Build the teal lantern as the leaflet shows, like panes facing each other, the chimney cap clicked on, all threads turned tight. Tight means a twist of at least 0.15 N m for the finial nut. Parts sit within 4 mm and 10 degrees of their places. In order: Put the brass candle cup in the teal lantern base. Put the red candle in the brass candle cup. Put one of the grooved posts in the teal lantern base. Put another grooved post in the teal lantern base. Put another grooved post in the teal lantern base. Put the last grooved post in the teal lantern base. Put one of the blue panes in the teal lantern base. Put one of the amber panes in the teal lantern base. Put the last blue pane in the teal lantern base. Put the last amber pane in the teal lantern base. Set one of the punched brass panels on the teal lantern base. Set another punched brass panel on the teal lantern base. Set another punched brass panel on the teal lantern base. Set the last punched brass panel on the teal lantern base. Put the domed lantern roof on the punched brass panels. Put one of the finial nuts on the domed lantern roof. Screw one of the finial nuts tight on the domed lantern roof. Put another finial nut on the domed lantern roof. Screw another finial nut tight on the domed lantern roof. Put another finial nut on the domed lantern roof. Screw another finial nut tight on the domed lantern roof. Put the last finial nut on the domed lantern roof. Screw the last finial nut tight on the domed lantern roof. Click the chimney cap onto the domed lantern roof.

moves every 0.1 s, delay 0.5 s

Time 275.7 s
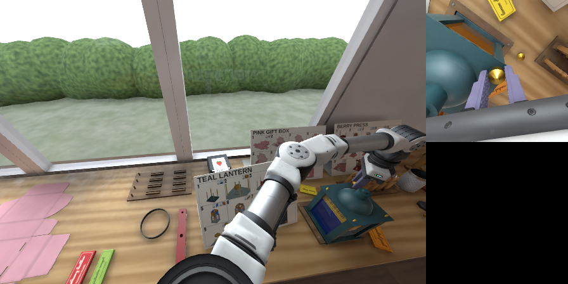C539 R644624333500600499558501581024e556571316 E493539

R501500501500556500500
R501500501500557500500
R501500501501557500500
R501500501501558499500
R501500501500558500500
R501500501500557500500
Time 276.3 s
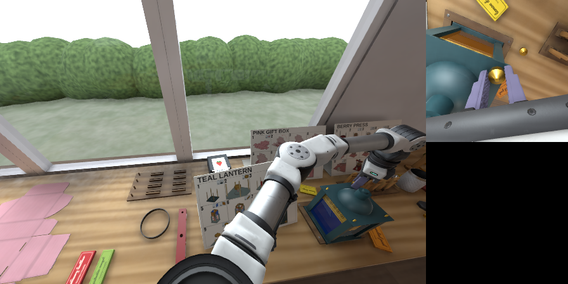C539 R644624333499600499586501551024e556572316 E493539

R501500501500557499500
R501500501501558499500
R501500501501558499500
R501500501500557499500
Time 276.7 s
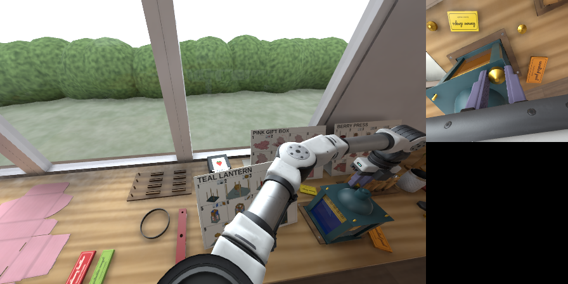C539 R644624333499600499596500472024e556572316 E493539

R501500501500557500500
R501500501500558500500
R501500501500558499500
R501500501500558499500
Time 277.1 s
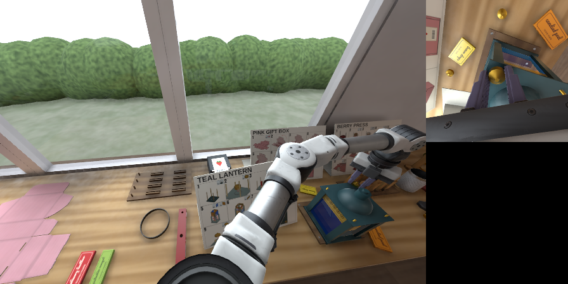C539 R644624333499600499555500416024e556572316 E493539

R501500501500557500500
R501500501501557500500
R501500501501558499500
R501500501501558499500
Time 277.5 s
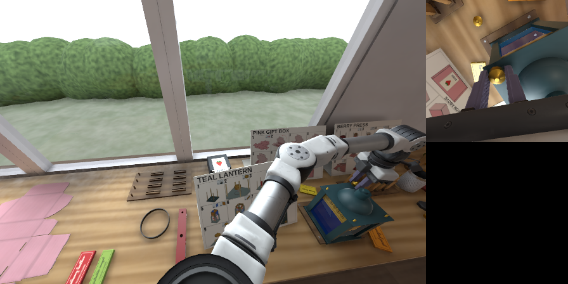C539 R644624333499600499476499403024e556572316 E493539

R501500501501557499500
R501500501500557500500
R501500501500558500500
R501500501500558499500
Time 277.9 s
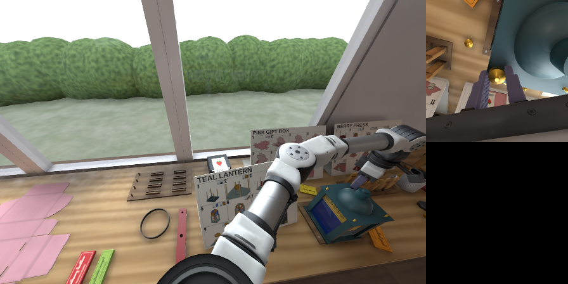C539 R644624333499600499408499460024e556572316 E493539

R501500501501557499500
R501500501501554499510
R501500501500535499500
R501500501500514500500
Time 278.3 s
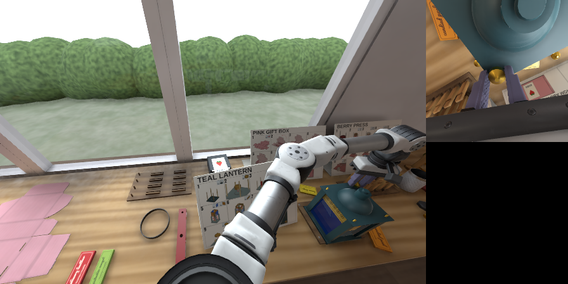C539 R644624333499600499408500539024e556572316 E493539

R500500500
R500500500500497500500
R500500500500477500500
R500500500500456500500
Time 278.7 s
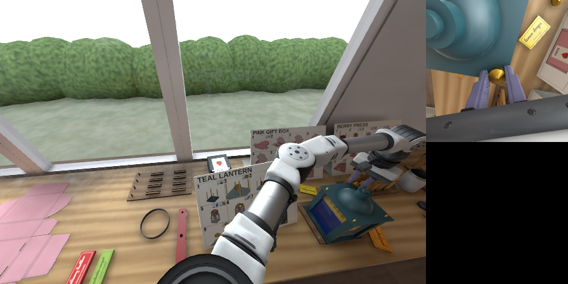C539 R644624333499600499455500589024e556572316 E493539

R500500500500445500500
R500500500500443500500
R500500500500443500500e500503500
R500500500500443500500
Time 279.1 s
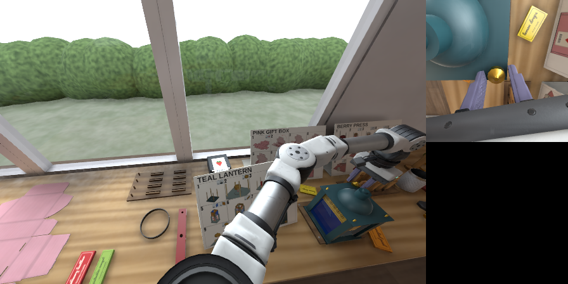C539 R644624334499600499465501594034e556572316 E493539

R500500500500443500500
R500499500500443500500
R500500500500443500500
R500500500499443500500
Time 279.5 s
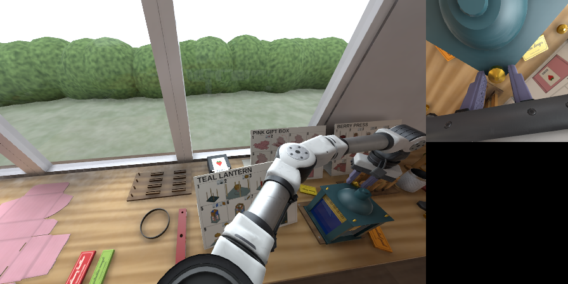C539 R644624334499600499408500539034e556572316 E493539

R500500500499443499500
R500500500500443500500
R500500500500443500500
R500500500500443500500
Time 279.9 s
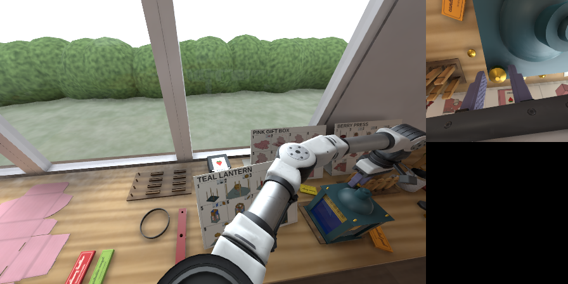C539 R644624334499600500409499459034e556572315 E493539

R500500500500443500500
R500500500500443500500
R500500500500443500500
R500500500500443500500
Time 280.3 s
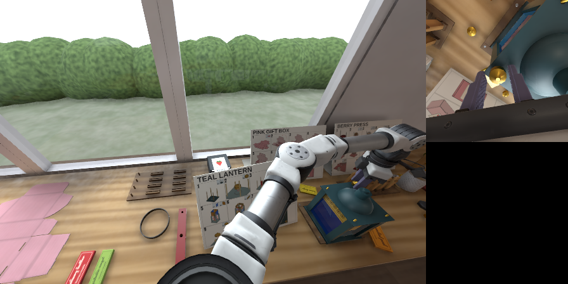C539 R644624334499600499468499405034e556572315 E493539

R500500500500443500500
R500500500500443500500
R500500500500443500500
R500500500500443500500
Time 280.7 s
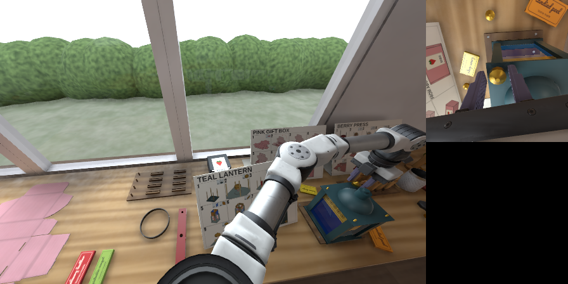C539 R644624334499600499547500412034e556571316 E493539

R500500500499443500500
R500500500499443500500e499502500
R500500500500443500500
R500500500500443500500
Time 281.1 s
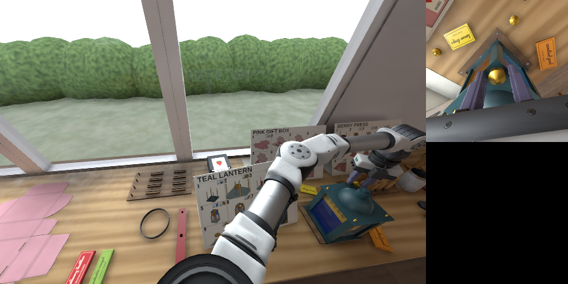C539 R644624334499600500597500475034e556570315 E493539

R500499500500443500500
R500500500500447500500
R500500500500466500500
R500500500500486500500
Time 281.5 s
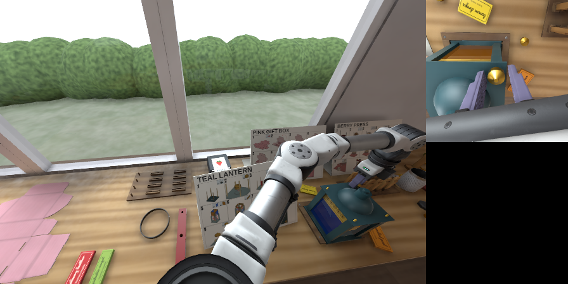C539 R644624334500600499589501545034e556570315 E493539

hold
R500500500500500500482
hold
hold
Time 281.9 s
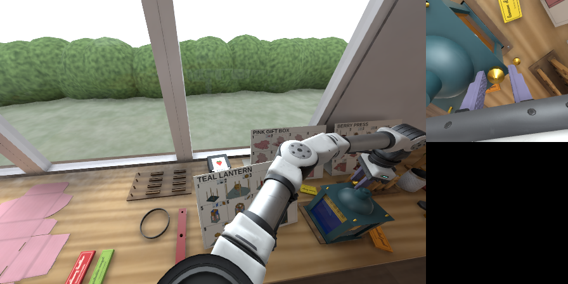C539 R644624334500600500523500597034e556570315 E493539

hold
hold
hold
R500500501500523500500
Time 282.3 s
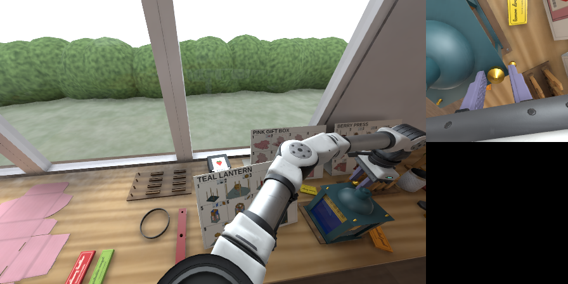C539 R644624334500600500518500598033e556570315 E493539

R500500501500546500500
R500500501500557500500
R500500501500558500500
R500500502500558500500
R500500502500557500500
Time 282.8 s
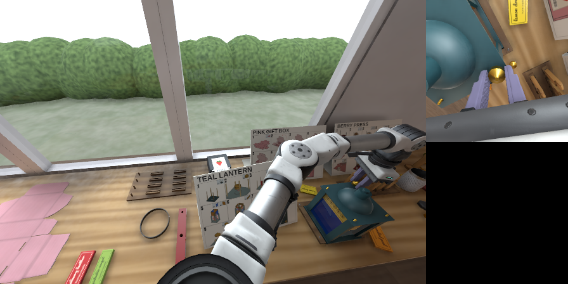C539 R644624333499600500520501598024e556570315 E493539

R500500502501557500500
R500500502501558500500
R501500502501558499500
R501500502501558499500
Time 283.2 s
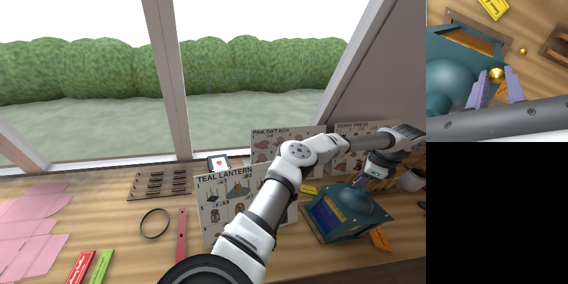C539 R644624333500600499578501562024e556570316 E493539

R501500502501558499500
R501500502500558500500
R501501502500557500500
R501501502501557499500
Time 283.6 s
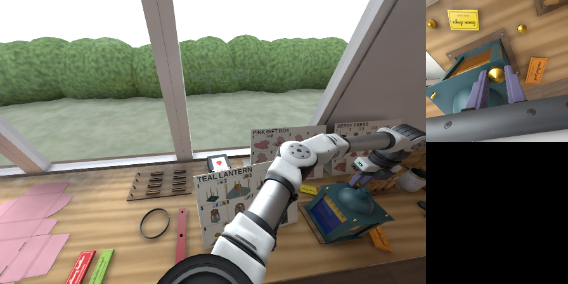C539 R644624333499600499599501485024e556571316 E493539

R501501501501558499500
R501500501500558499500
R501501501500558500500
R501501501501558500500
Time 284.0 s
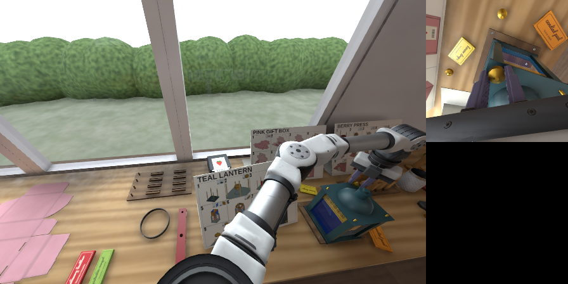C539 R644624333499600499547500412024e556571315 E493539

R501501501501558500500
R501501501500558499500
R501501501500557499500
R501501500500557500500
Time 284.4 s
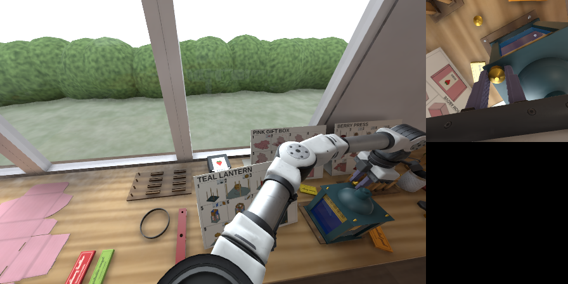C539 R644624333499600499468499405024e556571316 E493539

R501501500501557500500
R501501500501557500500
R500501500501557500500
R500501500500557500500
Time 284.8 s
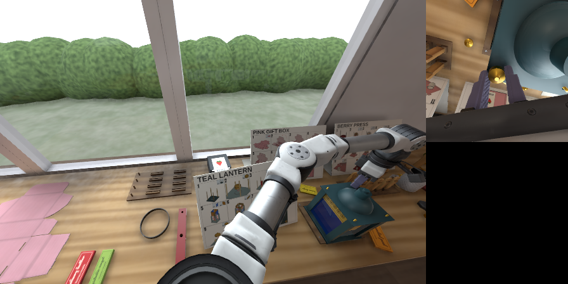C539 R644624334500600499408499460024e556572316 E493539

R500501500500557500500
R500501500500553500511
R500500501500535500500
hold
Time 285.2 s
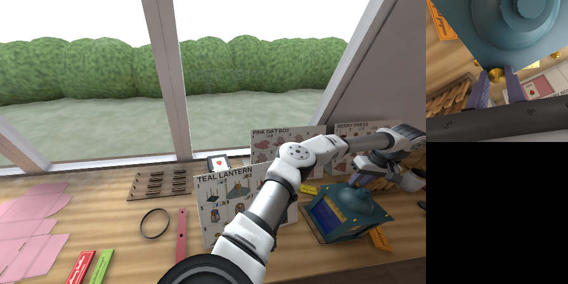C539 R644624333499600499408500540024e556572316 E493539

hold
R500500500
hold
R500500499500496500500
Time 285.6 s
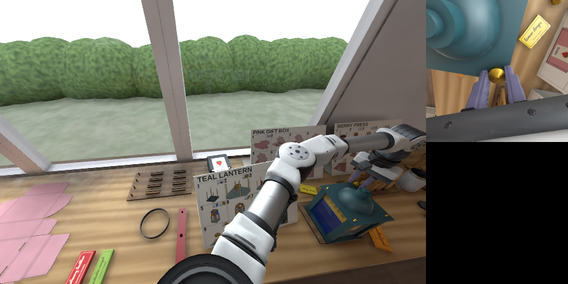C539 R644624333500600499462501592024e556572316 E493539

R500500500500477500500
R500500501500457500500
R500500500500446500500
R500500500500443500500
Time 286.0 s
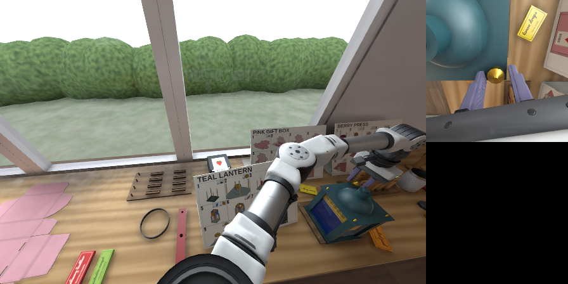C539 R644624334499600499467501594035e556572316 E493539

R500500500500443500500e501503500
R500500500500443500500
R500501500499443500500
R500500500499443500500
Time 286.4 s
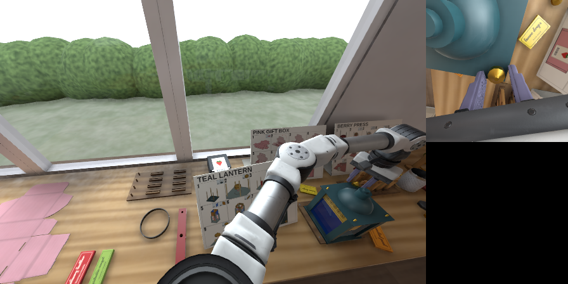C539 R644624334499600499432500573035e556572316 E493539

R500500500500443500500
R500500500500443500500
R500500500500443500500
R500500500500443500500
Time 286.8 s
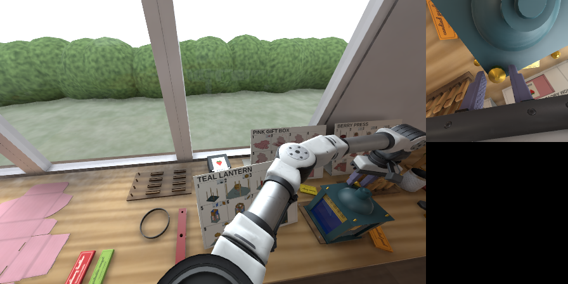C539 R644624334499600500400499500035e556572316 E493539

R500500500500443500500
R500500500500443500500
R500500500500443500500
R500500500500443500500
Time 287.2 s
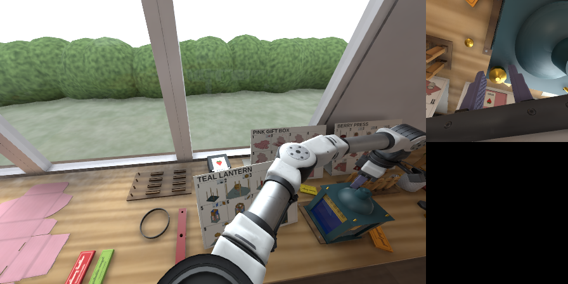C539 R644624334499600499432499426035e556572316 E493539

R500499500500443499500
R500499500500443499500
R500500500500443500500
R500500500499443500500
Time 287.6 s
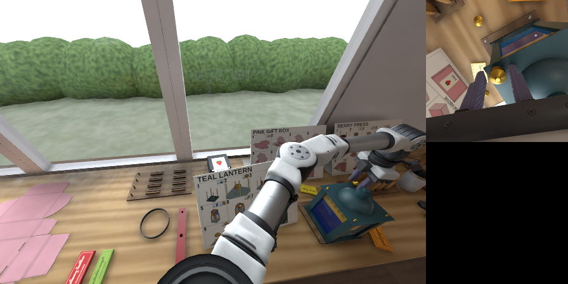C539 R644624334499600499498499400035e556571315 E493539

R500500500499443500500
R500500500500442500500
R500500500500443500500e501503501
R500500500500443500500
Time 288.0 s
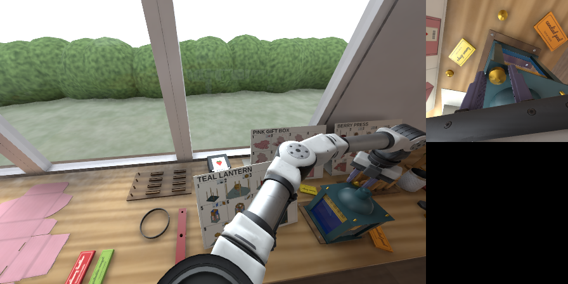C539 R644624334500600500578500438035e556571316 E493539

R500501501499443500500
R500501500499443500500
R500500500499443500500
R500500500500447501500
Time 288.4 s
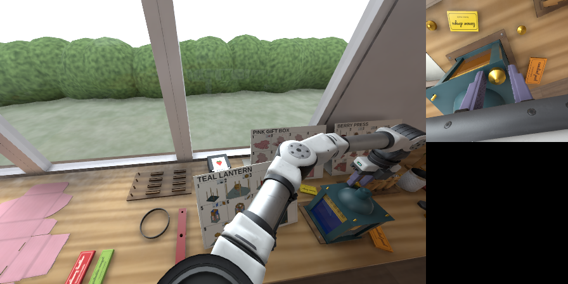C539 R644624334500600500599500516035e556571316 E493539

R500500500500466501500
R500499499500486500500
hold
R500500500500500500482
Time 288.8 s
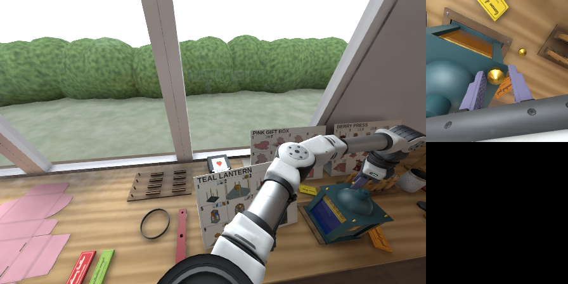C539 R644625334500600499564501577035e556572316 E493539

hold
hold
hold
hold
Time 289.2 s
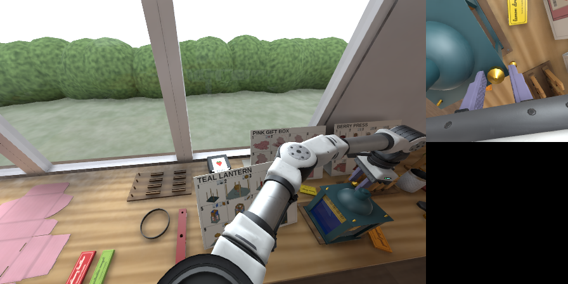C539 R644625333500600500518501598035e556571316 E493539

hold
hold
hold
R500500501500523500500
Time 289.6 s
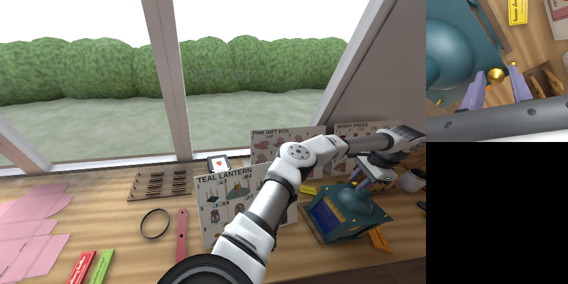C539 R644625334499600499518501598035e556571316 E493539

R500500501500546500500
R500500501500557499500
R500500501500557499500
R500500502501557500500
R500500502501558500500
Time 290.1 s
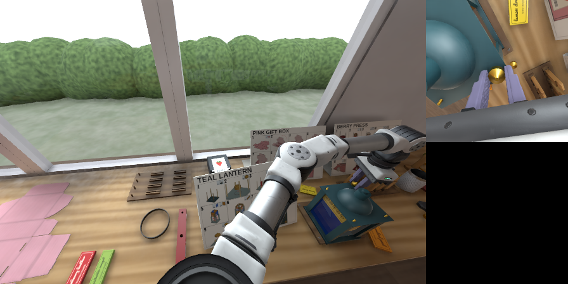C539 R644625333499600499521501598024e556572316 E493539

R500500502501558499500
R500500502501558499500
R501500502501557499500
R501500502501557500500
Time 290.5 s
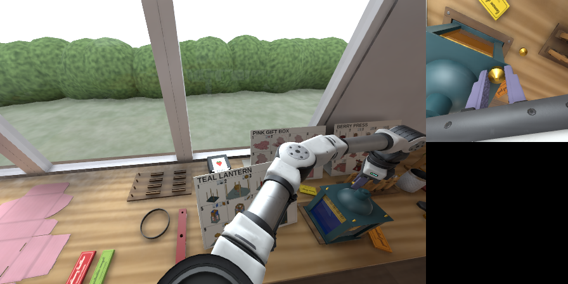C539 R644625333500600499584501554024e556572316 E493539

R501500502500558500500
R501500502500558499500
R501500502501558499500
R501500502501558499500
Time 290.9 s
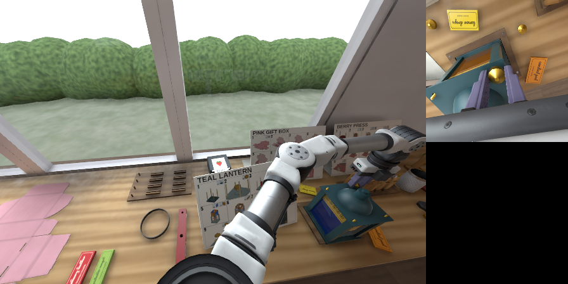C539 R644625333499600499597500474024e556572316 E493539

R501500501501558500500
R501500501500557500500
R501500501500557500500
R501500501500558499500
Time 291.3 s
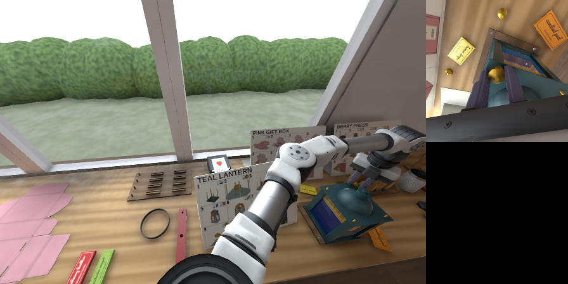C539 R644625333499600499547499412024e556572316 E493539

R501500501500558499500
R501500501501558499500
R501500501501558500500
R501500501501558500500
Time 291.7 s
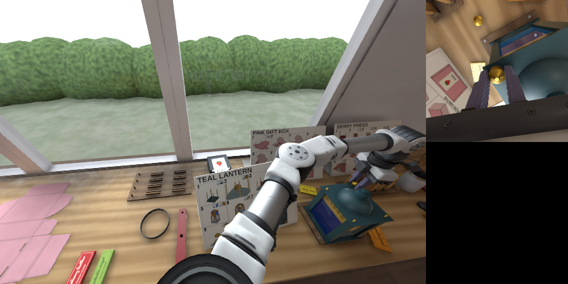C539 R644625333499600499478499403024e556572316 E493539

R501500500500557500500
R501500500500557500500
R500500500500557500500
R500500500500557499500
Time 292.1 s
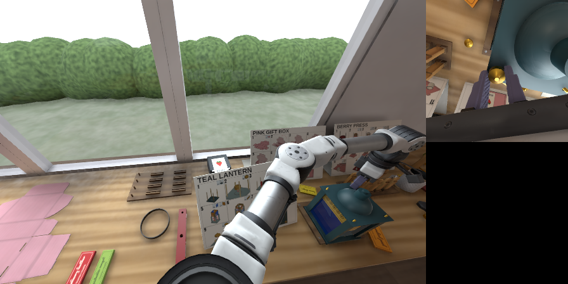C539 R644625333499600499413499450024e556573316 E493539

R500500501500557499500
R500500501500553500511
R500500501500534500500
R500500501500514500500
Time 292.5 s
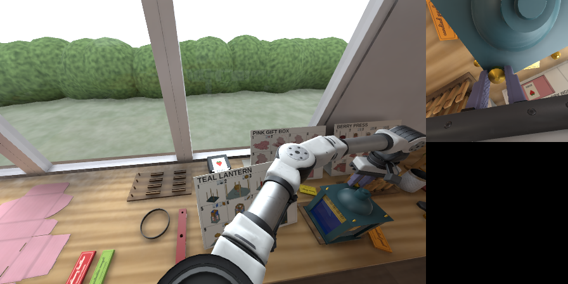C539 R644625333499600499408500540024e556573316 E493539

hold
hold
hold
R500500499500496500500
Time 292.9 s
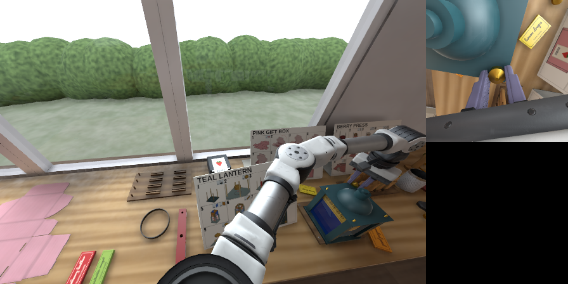C539 R644625333499600499462501592024e556573316 E493539

R500500500500477500500
R500500500500457500500e499502500
R500500500500446500500
R500500500500444500500
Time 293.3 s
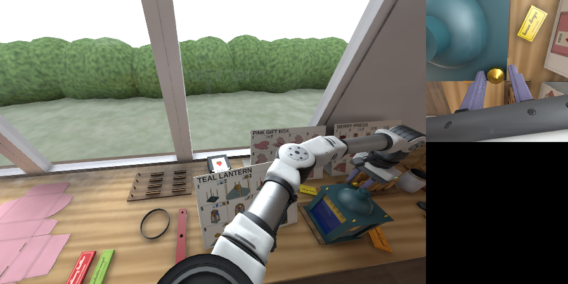C539 R644625334499600499467501594035e556573316 E493539

R500499500500443500500
R500500500500443500500
R500500500500443500500
R500500500500444500500
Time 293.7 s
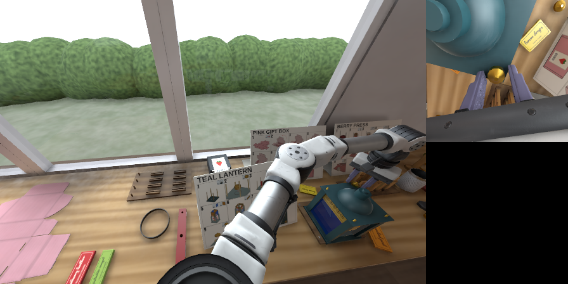C539 R644624334500600499432500573035e556572316 E493539

R500500500500444500500
R500500500500443500500
R500500500499443499500
R500500500500444499500
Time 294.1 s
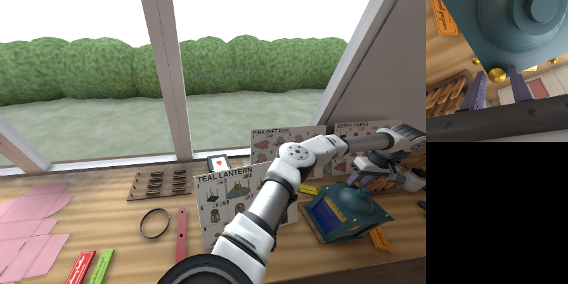C539 R644624334499600500400499490035e556572316 E493539

R500500500500444500500e501503500
R500500500499444500500
R500501500499443500500
R500500500500443500500
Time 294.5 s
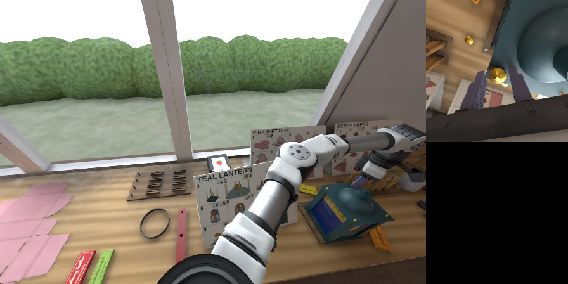C539 R644624334500600499439499421035e556571316 E493539

R500500500500444500500
R500500500500448500500
R500500500500466500500
R500500500500486500500
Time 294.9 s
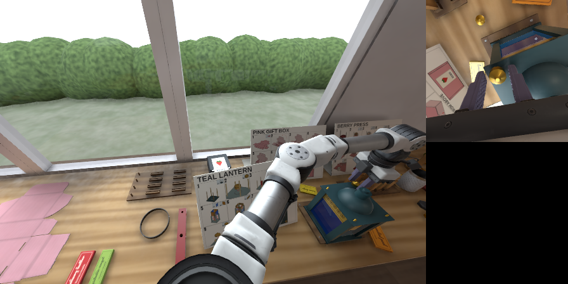C539 R644624334500600499515499401035e556572316 E493539

hold
R500500500500500500482
hold
hold
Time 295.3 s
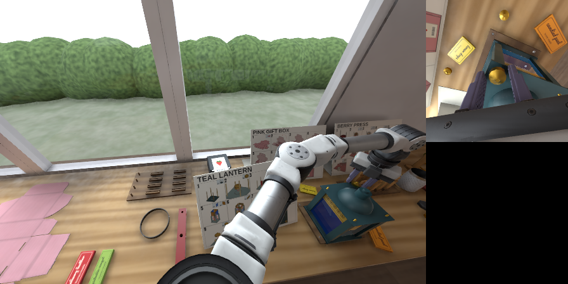C539 R644624334500600499575500434035e556571316 E493539

hold
hold
hold
R500500500500504500500
R500500500500522500500
